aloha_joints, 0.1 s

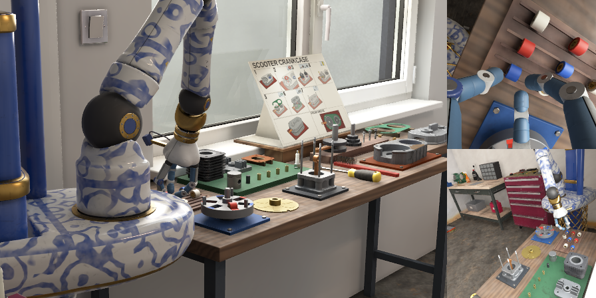R joints -20 36 27 122 4 19 16, 315 332 55, -11 28 -95, 93 37 0, 23, tips 0 -32 146, 12 7 146, -12 7 146. Torso joints 494. Base. Camera -354 -1316 567, 43 88 -22, 90 -44 1
[-0.345, 0.624, 0.470, 2.125, 0.064, 0.340, 0.280, 0.17, 0.000, -0.032, 0.146, 0.012, 0.007, 0.146, -0.012, 0.007, 0.146, 0.494, 0.000, 0.000, 0.000]

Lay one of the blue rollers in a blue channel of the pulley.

[-0.367, 0.664, 0.448, 2.110, 0.051, 0.328, 0.279, 0.16, 0.000, -0.032, 0.146, 0.012, 0.007, 0.146, -0.012, 0.007, 0.147, 0.494, 0.000, 0.000, 0.000]
